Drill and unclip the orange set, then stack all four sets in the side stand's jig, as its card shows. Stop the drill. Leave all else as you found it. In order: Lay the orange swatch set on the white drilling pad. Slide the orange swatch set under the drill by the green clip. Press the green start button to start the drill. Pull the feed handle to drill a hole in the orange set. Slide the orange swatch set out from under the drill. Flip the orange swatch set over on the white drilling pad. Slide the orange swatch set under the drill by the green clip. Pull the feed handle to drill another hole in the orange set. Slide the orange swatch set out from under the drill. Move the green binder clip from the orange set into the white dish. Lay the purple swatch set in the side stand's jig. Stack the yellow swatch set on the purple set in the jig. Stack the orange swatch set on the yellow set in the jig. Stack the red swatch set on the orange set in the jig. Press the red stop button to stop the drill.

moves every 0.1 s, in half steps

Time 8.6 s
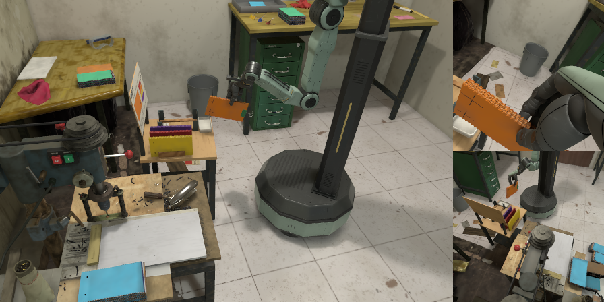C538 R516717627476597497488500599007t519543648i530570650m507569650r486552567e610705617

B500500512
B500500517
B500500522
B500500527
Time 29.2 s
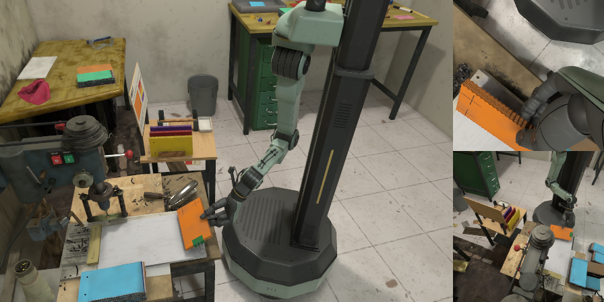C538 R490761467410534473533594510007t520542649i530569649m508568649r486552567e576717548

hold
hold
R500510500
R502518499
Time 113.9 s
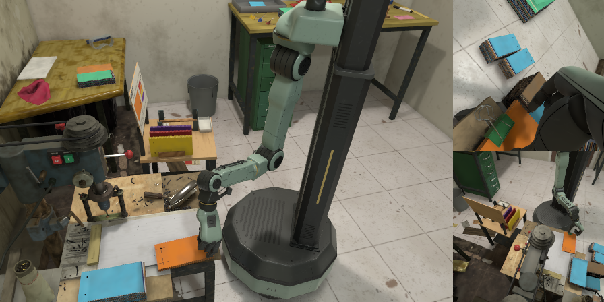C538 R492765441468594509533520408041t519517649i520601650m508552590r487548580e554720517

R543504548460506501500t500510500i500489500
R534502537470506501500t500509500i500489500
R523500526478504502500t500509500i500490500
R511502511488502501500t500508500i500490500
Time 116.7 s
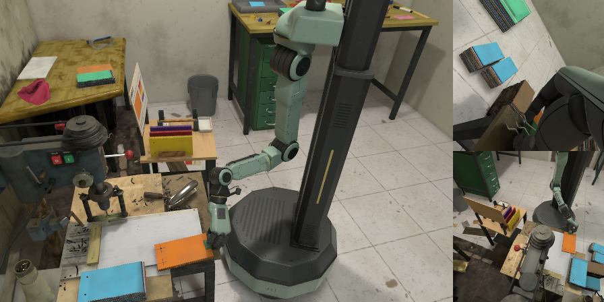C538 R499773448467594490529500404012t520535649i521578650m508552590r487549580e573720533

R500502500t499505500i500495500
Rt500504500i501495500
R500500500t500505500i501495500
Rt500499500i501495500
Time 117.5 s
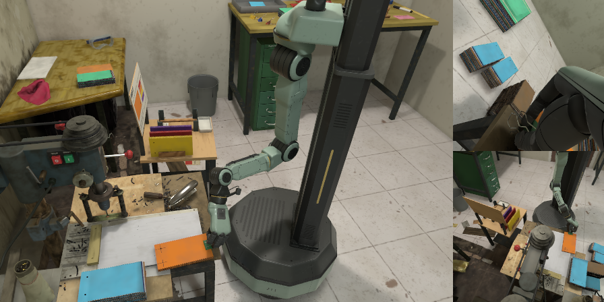C538 R499773448467594490529500404003t520539649i522569650m508553588r487549578e573720533

Ri501495498m500500496r500500496
Rm500500496r500500497
Rt500508498m500500496r500500497
Rm500500496r500500497
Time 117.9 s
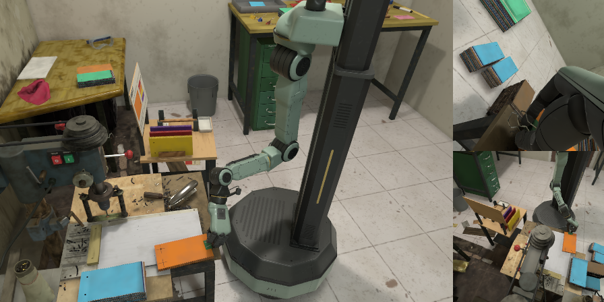C538 R499773448467594490529501404002t520540649i522569649m508553583r487549573e573720533

R500502500i500495499m500500496r500501497
Rt501508498i501494499m500500496r500501497
Ri501493498m500500497r500501497
Rt501509498m500501497r500501497
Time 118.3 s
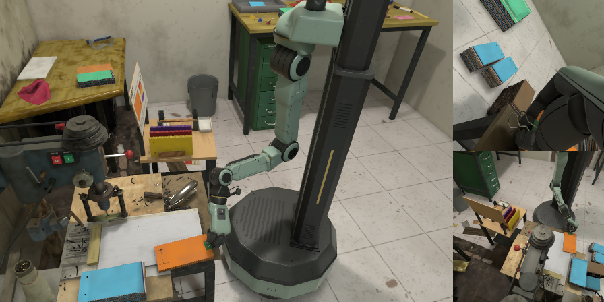C538 R499773448467594491529501404002t519540649i522568650m508553578r487550569e573720533

hold
Rt501510497i501493498m500501498r500502499
Rt501511497i501492498
R500500500499500498500t501512496i501491497
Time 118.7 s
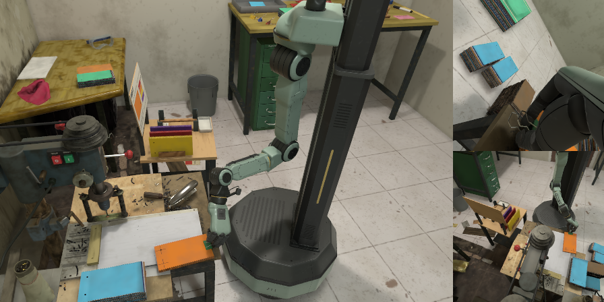C538 R499773448467594491529501404002t519541649i522568650m508554576r487552568e573720533

Rt501513496i501490496r500500499
Rt502513496
R499500498499508498500
R498500497498520497500
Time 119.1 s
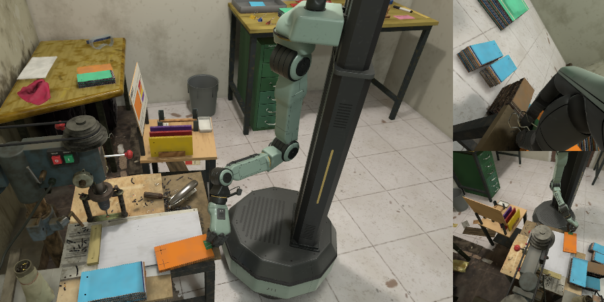C538 R499773448468594492524500403000t518541649i522567649m508554576r487552567e573720533

R495500494496532498500
R492500493495542497500
R492498493495548497500t502507498i501494498
R492498493495548497500
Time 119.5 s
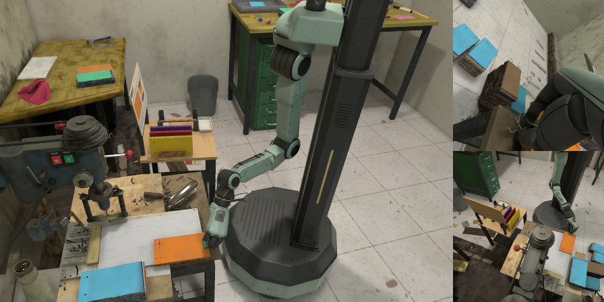C538 R497773447469595499492496400000t518546647i522564648m508554576r487552567e575719536

R492498493495546497500
R489498493495546497500i501493498
R485498491493546495500
R480498488492548493500t502503499i500497499
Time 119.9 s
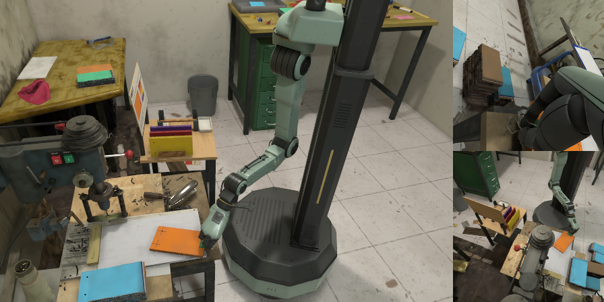C538 R494773445474596505457493410000t518546647i523564648m508554576r487552567e574719538

R472498484492550493500t502500500i500501500
R464500480489552493500t502502500i500499500m500500501r500500501
R457498475487552493500t502502500
R456498476485552491500m500499502r500499502
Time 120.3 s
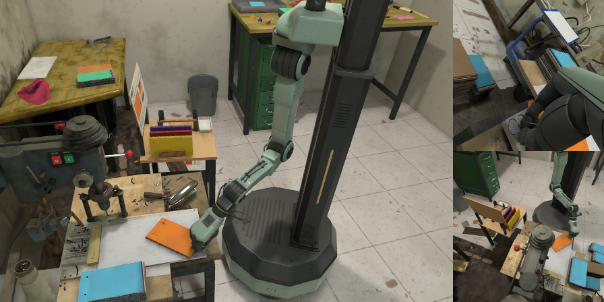C538 R486773441482598505425490434000t518545648i522565649m508554576r487552568e568720532

R453498476485552491500t503503499i501496498m500500501
R443500476488548491500t502502499i500498499r499500500
R432498477491540495500t502504499i500497499m500500499
R422498482496526498500t502502500i500499500
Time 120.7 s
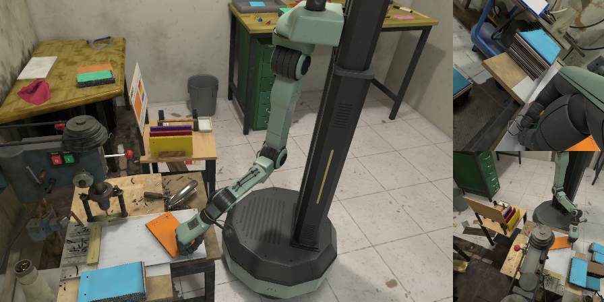C538 R473773436489599502408490463000t518545647i522564649m508554577r486551568e559720520

R419500484500512500500t502503499i500497499
R417498488t502504499i500496499
R416498490501500502500t502506498i501495498
R415498488t501507498i501494497r501500499
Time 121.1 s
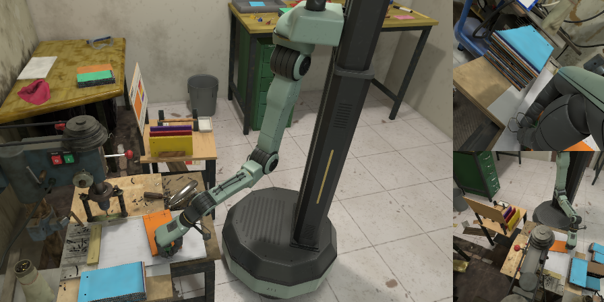C538 R454773433489599503406491466000t520546647i522564648m508554576r486551568e548718510

R415498488501500502500t500508498i501493497
R416498487502500503500t499507498
R416498487
R416498490i501492497m500501499
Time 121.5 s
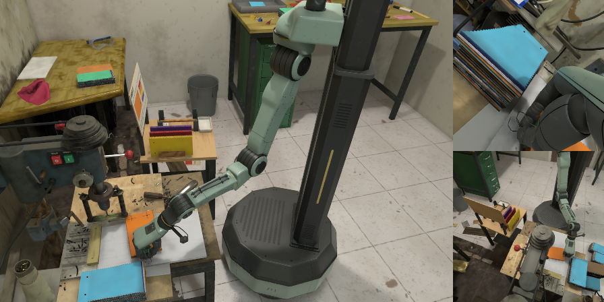C538 R435773431488599505406491466000t520547647i522564648m508554576r487551567e535713500

R416498490501500502500
R416500487
R416498487501500504500
R423498489501502504500
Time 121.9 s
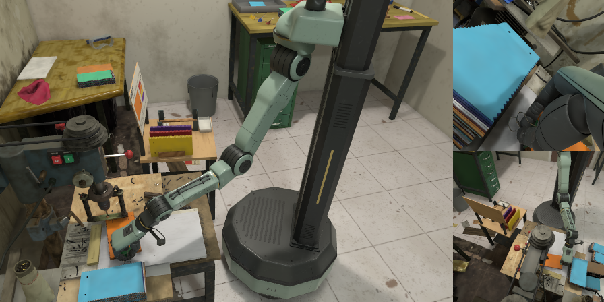C538 R416773429487599506406490466000t520547647i523563648m508555576r487551567e519704492

R431498490501504502500
R454498493501508502500
R482498496500512503500t498505498i501493498
R499500498498510501500t497507498i501492498
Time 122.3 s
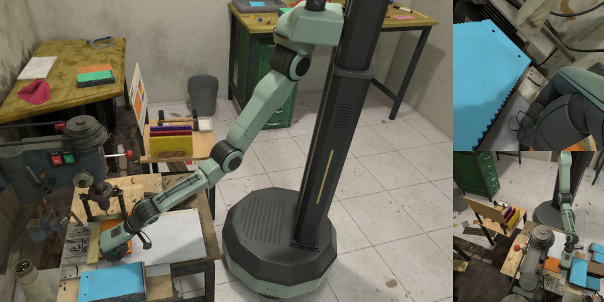C538 R408773428488599508404490473000t520546647i522564648m508555576r487551567e509696486

Rt498507498
Rt498508498
R500500500i502491496
hold
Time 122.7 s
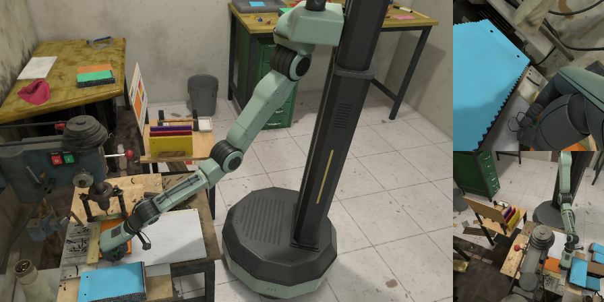C538 R408773428488599507404490474000t520546648i522563649m508555576r487551567e509695485

hold
hold
hold
hold
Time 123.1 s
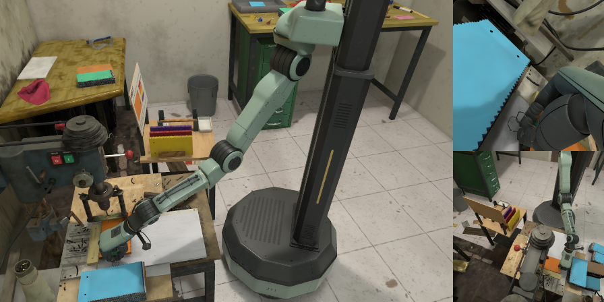C538 R408773428488599507404490474000t520546648i523563648m508555576r487551567e509695485

hold
hold
hold
hold
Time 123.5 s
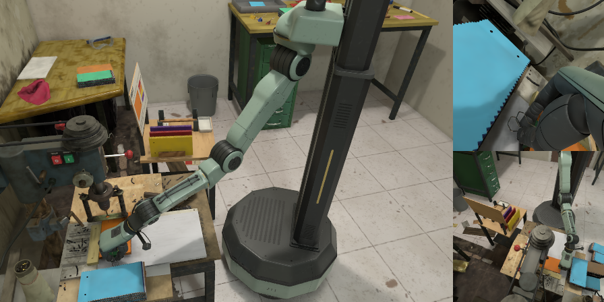C538 R408773428488599507404490474000t520546648i523563648m508555576r487551567e509695485

hold
hold
hold
hold
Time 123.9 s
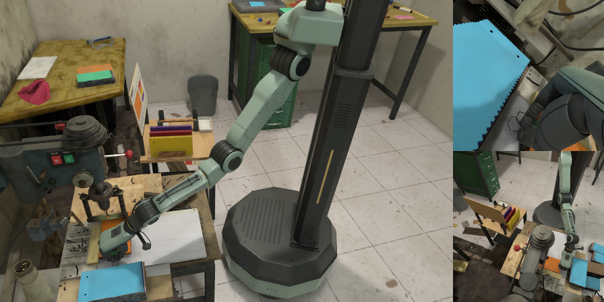C538 R408773428488599507404490474000t520546648i523563648m508555576r487551567e509695485

Rt497509497i501491497
hold
Rt497507498i501492498
R500498497501498502500t497506498i501493497
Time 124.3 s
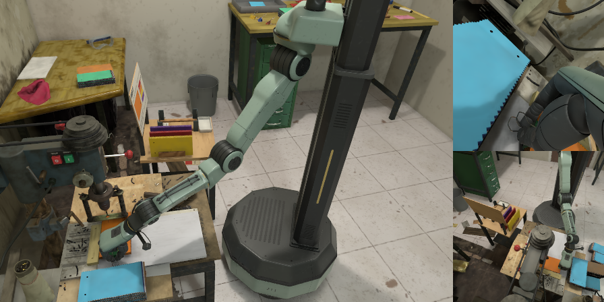C538 R408773428488599507404490474000t519546648i522564649m508555576r487551567e509695485

Rt497505498i501493497
hold
Ri501494498
hold
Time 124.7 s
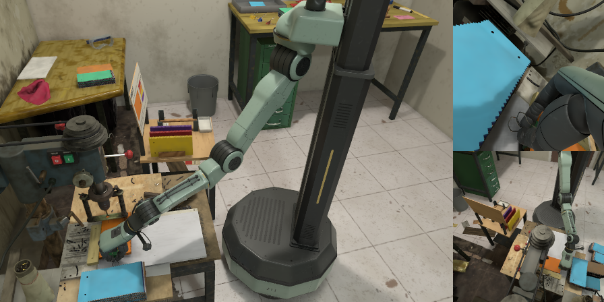C538 R408773428487599508404490474000t519545648i522564649m508555576r487551567e509695485

Rt498505499
hold
hold
hold
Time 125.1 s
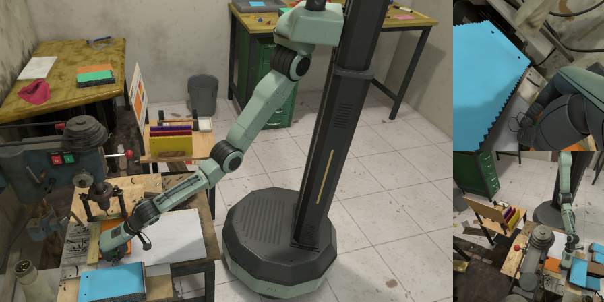C538 R408773428487599508404490474000t519545648i522564649m508555576r487551567e509695485

hold
hold
Ri501495498
Rt499502499i501497499
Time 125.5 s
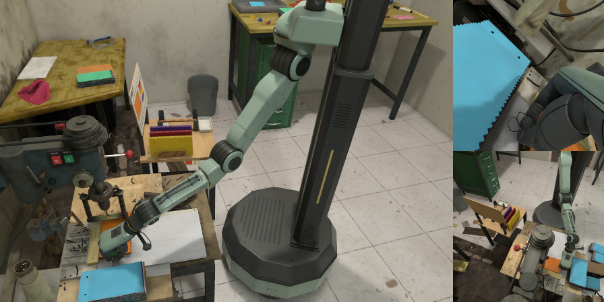C538 R408773428487599508404490474000t519545648i522564649m508555576r487551567e509695485

Rt500499500i500499500
Ri500501500
hold
Rt499499500i500501500
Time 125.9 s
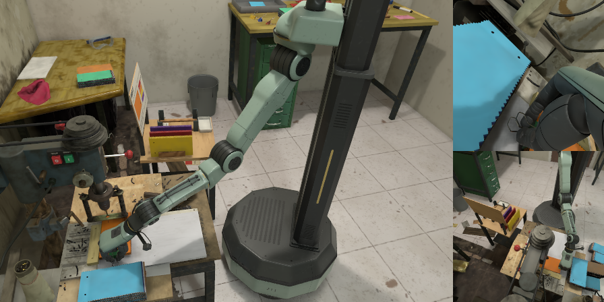C538 R408773428487599508404490473000t520544648i522566649m508555576r487551567e509695485

Ri500501500
Rt499494500i499505500m500500501r500500501
Rt499491500i498510500m500501504r500498506
Rt500491500i499510501m500499506
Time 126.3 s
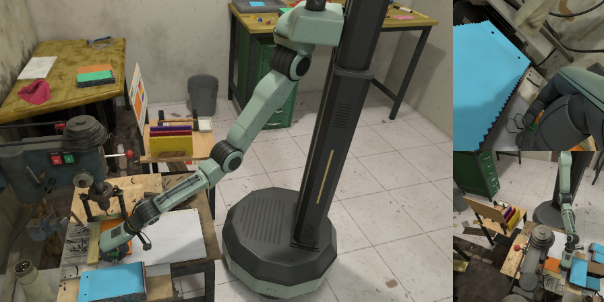C538 R408773428487599508404490473008t519537648i521573649m508555578r487550571e509695485

Rt500493500i499506501m500498509r500499507
Rm500499505r500499506
Rt500501500r500499505
Rm500500503r500499503
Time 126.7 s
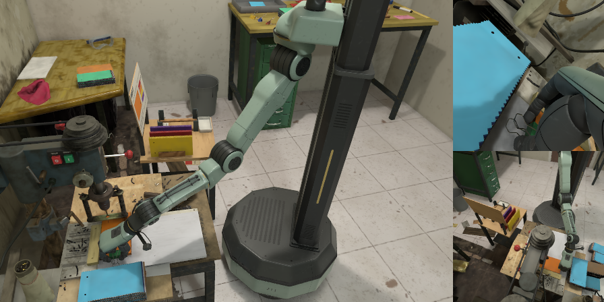C538 R408773428487599508404490473013t519533648i521577650m508553585r487548578e509695485

Rt500503500m500500503
R500498500r500500501
Rm500500502
hold
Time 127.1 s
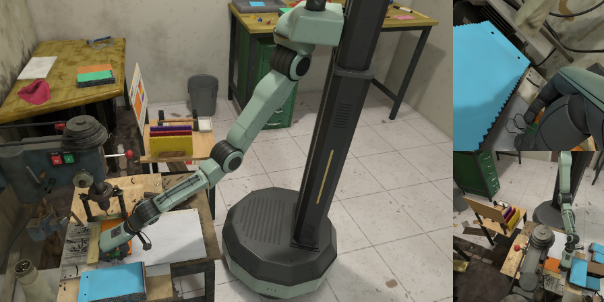C538 R408773428487599508404490473011t519536648i521577650m508553588r487548580e509695485

hold
Rm500500501
hold
hold
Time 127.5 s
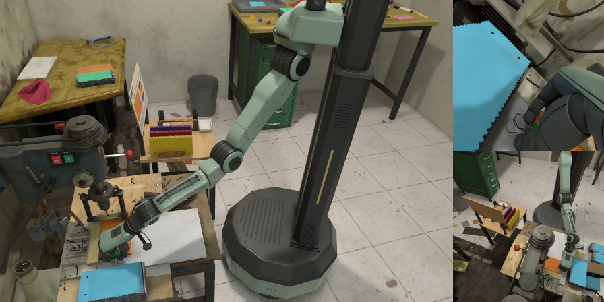C538 R408773428487599508404490473010t519536648i521577650m508553589r487548580e509695485

hold
hold
hold
hold
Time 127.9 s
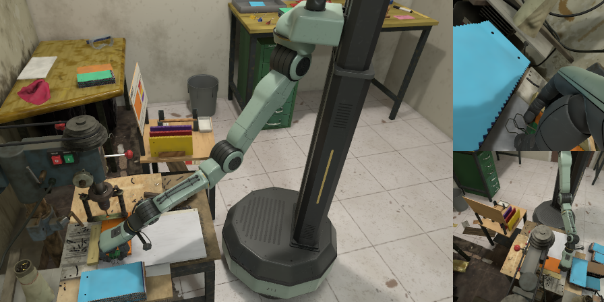C538 R408773428487599508404490473010t519536648i521577650m508553589r487548580e509695485

hold
hold
hold
hold
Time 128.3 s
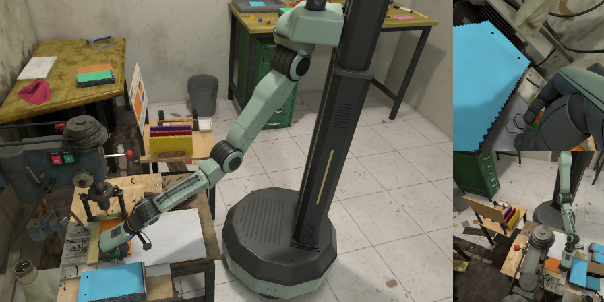C538 R408773428487599508404490473010t519536648i521577650m508553589r487548580e509695485

hold
R501474502t500501500i500498500
R502446506497502500500t500504500i501495500
R508438519493508501500
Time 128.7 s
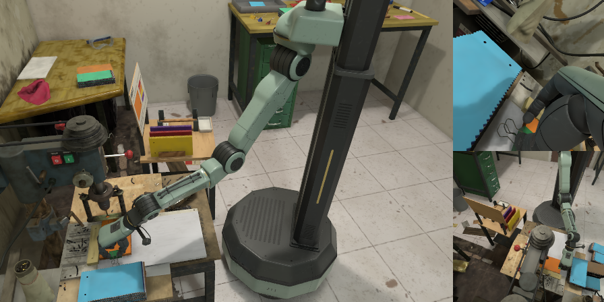C538 R408765428487599506404489475007t520538648i521574650m508553589r487548580e511698487

R515444532492514499500t500504500i501495500
R515448539489518499500t500504500i500495500
R517442545487520500500i500495500
R522436554484522500500t500504500i501495500
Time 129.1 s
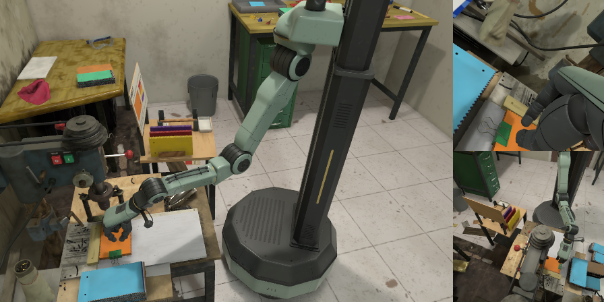C538 R412752437487599498401487489000t520542648i522568650m508553589r487548580e519705494

R524428560482524499500t500504500i501495500
R525424567480528498500t500504500i501495500
R524418573478530497500t500504500
R522414580476530496500t500504500
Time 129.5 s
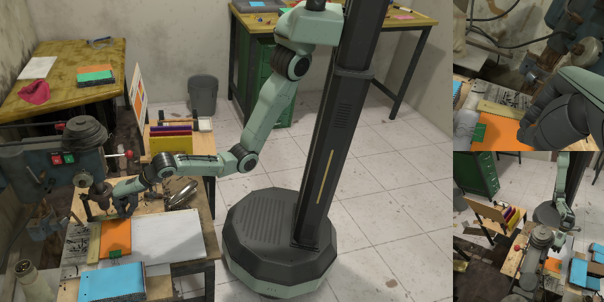C538 R418734452485598484402487513000t520546649i523563651m508553589r487548580e526711502

R517412583475530494500t500504500
R505414588474530493500t500503499i500495499m500499499r500500499
R493418592473530491500t500504498i500494498m500499497r500500497
R481422593471530489500m500500496r500500496
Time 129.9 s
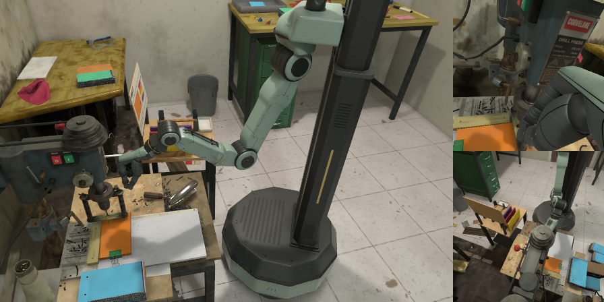C538 R419715470484593467407497536000t520546649i523561650m508552587r487548578e525712509

R471430596469530486500t500504499i500497499
R460440602462530484500i500499500r500501499
R454454604456530483500m500500501
R454480597455528484500r500500501
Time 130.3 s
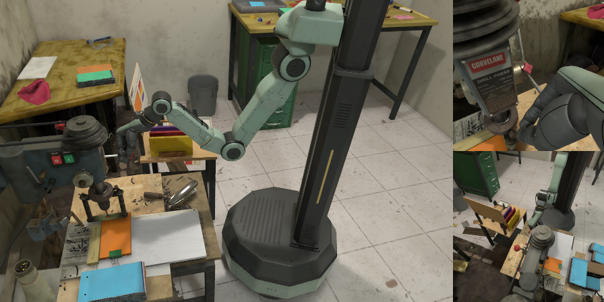C538 R411703492483581443418521554000t519547649i522562650m508553586r487549576e515708517

R457504582455524487500t500505499i501496499m500500499r500500499
R469516555463518491500m500500498
R481514530475512494500m500500497r500501498
R491510515t500504499i500497499
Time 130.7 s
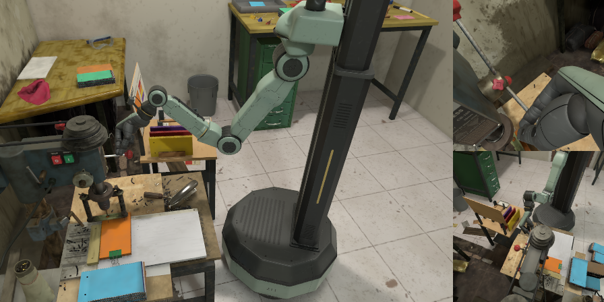C538 R405705501481566427426539555000t519548649i523562650m508553584r487549575e512707526

Rt500503499
R500500500500500500500t500502499i500498500m500500501r500499501
Rm500500502r500499502
Rt501504498i501497499
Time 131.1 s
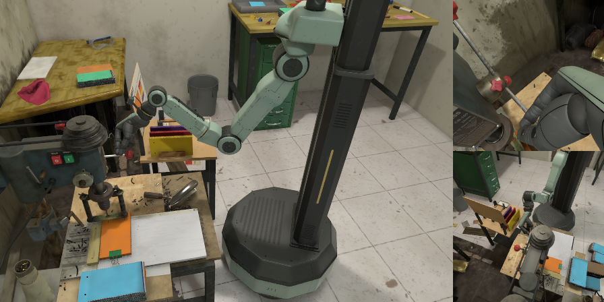C538 R405705502481565427427540555000t519547649i522563650m508553584r487549576e512707527

Rm499500500r500500499
Rt500504499m500500499
Rm500500498r500501498
hold
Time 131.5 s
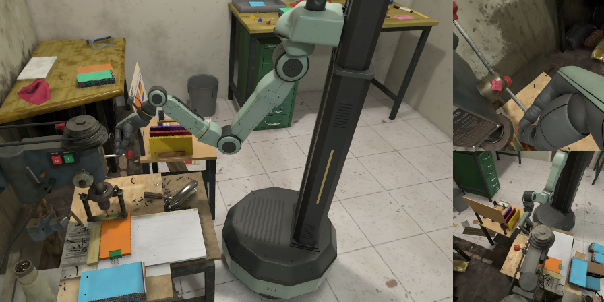C538 R405705502481565427427540555000t519548648i523563650m508553583r487549574e512707527

hold
Rt500503499
hold
hold
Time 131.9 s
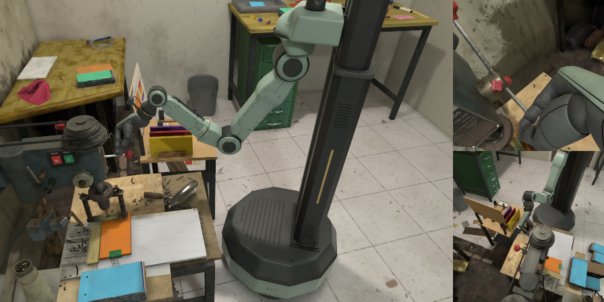C538 R405705502481565427427540555000t519548648i523563650m508553583r487550574e512707527

hold
hold
hold
hold
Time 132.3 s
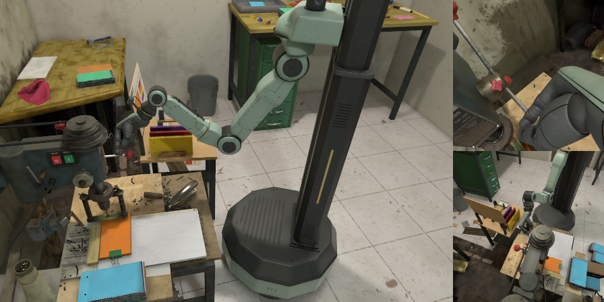C538 R405705502481565427427540555000t519548648i523563650m508553583r487550574e512707527

hold
hold
hold
Ri500497499
